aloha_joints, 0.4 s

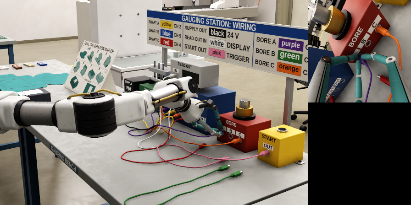R joints 113 53 -99 83 -105 40 27, 863 -245 902, 77 17 -61, -60 -14 -79, 9, tips 0 -12 199, 11 5 199, -9 2 200. Torso joints 184. Base. Camera 61 -1521 1447, 38 88 -28, 92 -40 -1
[1.971, 0.926, -1.732, 1.449, -1.836, 0.707, 0.464, 0.05, 0.000, -0.012, 0.199, 0.011, 0.005, 0.199, -0.009, 0.002, 0.200, 0.184, 0.000, 0.000, 0.000]

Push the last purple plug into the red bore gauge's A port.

[1.970, 0.928, -1.733, 1.451, -1.836, 0.707, 0.465, 0.29, 0.000, -0.033, 0.199, 0.025, 0.015, 0.199, -0.027, 0.017, 0.199, 0.183, 0.000, 0.000, 0.000]
